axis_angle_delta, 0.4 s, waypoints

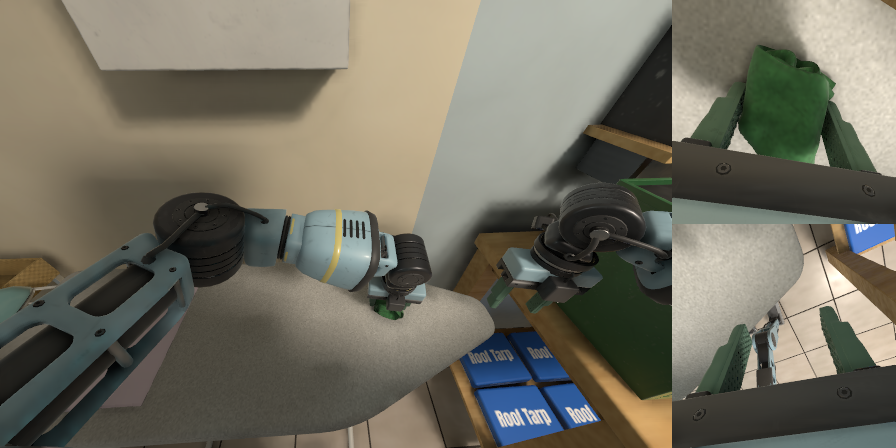R 400 -327 1003, 0 1 -100, -11 -99 -1, 60. L 459 -115 893, 20 -2 -98, -10 -99 0, 63. Base. Head 2 40. Camera 161 2 1391, 76 2 -65, 3 -100 0

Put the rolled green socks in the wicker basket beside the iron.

right position: 0.0 0.0 0.0
left position: -0.3 0.2 -0.1; rotation: -0.49 -0.87 0.10 0.2; gripper: 3.0
base: 0.0 0.0 0.0
